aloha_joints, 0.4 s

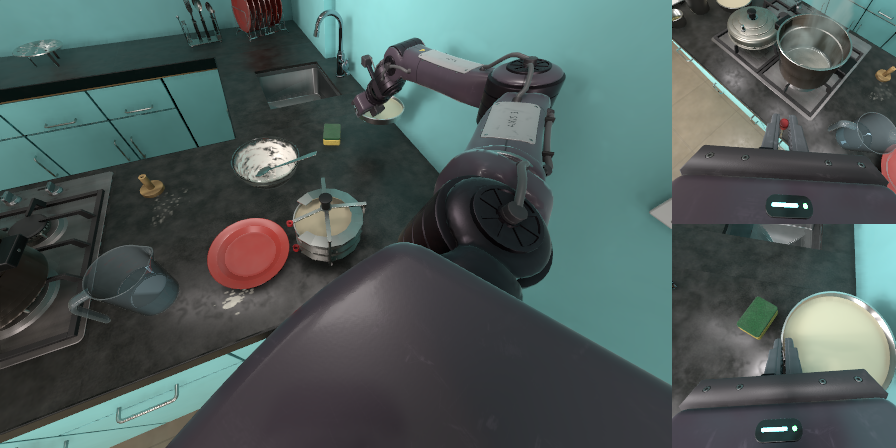R joints 103 88 -113 65 -42 0 -93, 504 -745 999, 54 -30 -78, -35 -93 11, 3. L joints 131 74 -112 127 -74 -17 -34, 519 301 1158, 68 7 -73, 10 -100 0, 11. Torso joints 772. Base. Head -53 55. Camera 98 -61 1472, 34 -46 -82, -80 -60 0
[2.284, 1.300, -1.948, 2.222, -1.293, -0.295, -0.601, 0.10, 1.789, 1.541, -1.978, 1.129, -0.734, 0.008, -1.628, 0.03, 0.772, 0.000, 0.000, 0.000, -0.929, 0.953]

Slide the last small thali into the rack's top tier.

[2.278, 1.306, -1.959, 2.226, -1.281, -0.307, -0.606, 0.00, 1.821, 1.541, -2.031, 1.136, -0.713, 0.003, -1.623, 0.00, 0.818, 0.000, 0.000, 0.000, -0.929, 0.952]
